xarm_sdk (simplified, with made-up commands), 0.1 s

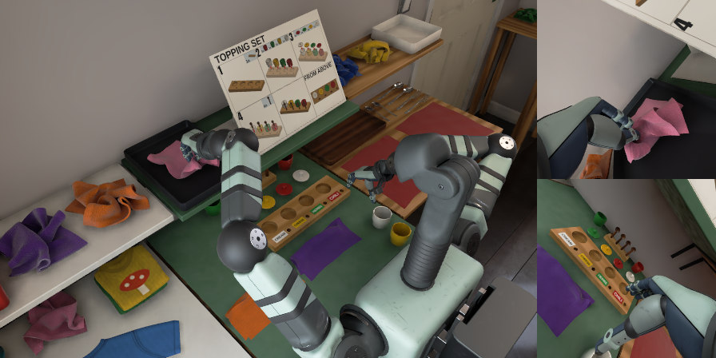R 400 -302 180, 0 0 -100, 100 -1 0, 81, tips 13 -11 103, 18 87 105, 3 90 106, -10 91 103. L 650 116 424, 35 0 -93, -93 2 -35, 0, tips 13 -32 105, 18 -42 106, 3 -43 105, -10 -38 102. Base. Camera -126 573 1165, 54 -49 -69, -68 -73 -1
right.set_servo_cartesian([400.5, -302.4, 179.5, -179.8, -0.1, 89.5])
right.set_gripper_position(850)
right.move_thumb(12.7, -10.6, 103.2)
right.move_index(17.7, 87.2, 104.9)
right.move_middle(3.3, 89.8, 105.5)
right.move_ring(-10.1, 90.6, 102.5)
left.set_servo_cartesian([649.8, 115.6, 424.3, -159.2, 0.3, -90.9])
left.set_gripper_position(0)
left.move_thumb(13.2, -31.6, 104.7)
left.move_index(17.5, -42.2, 105.5)
left.move_middle(2.7, -42.6, 104.9)
left.move_ring(-10.1, -38.2, 101.9)
base.move(0.0, 0.0, 0.0)

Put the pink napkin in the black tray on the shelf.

right.set_servo_cartesian([400.4, -302.6, 179.5, -179.8, -0.2, 89.5])
right.set_gripper_position(847)
right.move_thumb(13.1, -10.1, 104.0)
right.move_index(17.8, 88.6, 105.1)
right.move_middle(3.4, 89.3, 105.5)
right.move_ring(-10.0, 90.5, 102.6)
left.set_servo_cartesian([641.0, 116.0, 413.4, -162.9, 0.3, -90.9])
left.set_gripper_position(3)
left.move_thumb(17.7, -68.6, 82.3)
left.move_index(15.6, -20.6, 93.5)
left.move_middle(4.0, -32.2, 99.0)
left.move_ring(-10.0, -38.0, 101.7)
